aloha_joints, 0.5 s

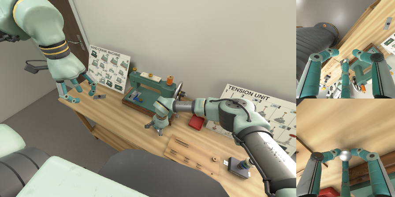R joints 75 -3 -114 74 -121 76 -138, 455 75 25, 0 0 -100, 94 33 0, 28, tips 0 -23 147, 20 11 146, -18 10 146. L joints 140 74 -115 132 -107 123 74, 305 349 398, -1 0 -100, 50 86 -1, 40, tips 0 28 146, 24 -14 147, -24 -14 146. Torso joints 466. Base. Head 19 48. Camera 101 29 700, 63 22 -74, 32 -95 0
[2.450, 1.296, -2.007, 2.308, -1.868, 2.146, 1.296, 0.28, 0.000, 0.028, 0.146, 0.024, -0.014, 0.147, -0.024, -0.014, 0.146, 1.313, -0.051, -1.983, 1.298, -2.108, 1.322, -2.412, 0.20, 0.000, -0.023, 0.147, 0.020, 0.011, 0.146, -0.018, 0.010, 0.146, 0.466, 0.000, 0.000, 0.000, 0.329, 0.833]

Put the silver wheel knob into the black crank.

[2.450, 1.296, -2.007, 2.309, -1.868, 2.146, 1.297, 0.28, 0.000, 0.027, 0.146, 0.024, -0.014, 0.147, -0.023, -0.014, 0.146, 1.351, 0.158, -1.840, 1.607, -2.191, 1.274, -2.046, 0.09, 0.000, -0.013, 0.143, 0.007, 0.003, 0.140, -0.007, 0.004, 0.141, 0.466, 0.000, 0.000, 0.000, 0.329, 0.833]
